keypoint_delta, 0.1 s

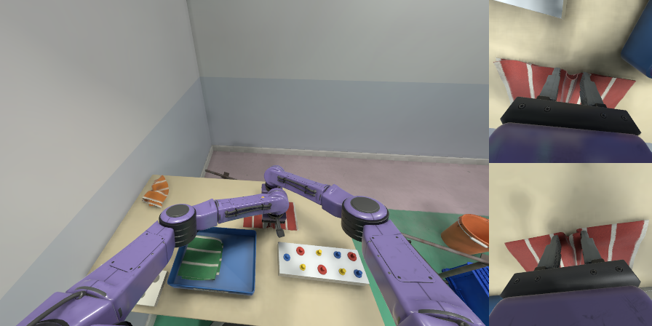R 128 722 459, 0 100 0, 100 0 -7, 40. L 121 722 340, 0 100 4, -100 0 7, 40. Base. Head 3 44. Camera 1536, 0 69 72, 100 0 0

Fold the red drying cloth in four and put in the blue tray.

R501505501504500498495500499 L499504502504500498495500499 B500500500
